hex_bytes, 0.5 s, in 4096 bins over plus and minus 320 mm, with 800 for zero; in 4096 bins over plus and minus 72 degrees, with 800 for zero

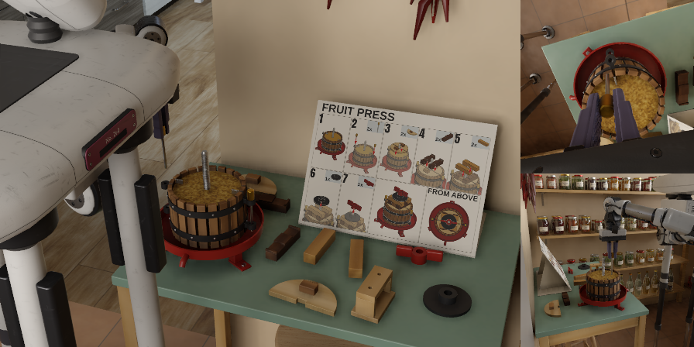R -239 828 1585, 1 100 -1, 39 1 92, 15. Base. Camera 1113, -1 51 86, 100 3 0

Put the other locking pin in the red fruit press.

82981D8287FB7FA7D3FFF800800800
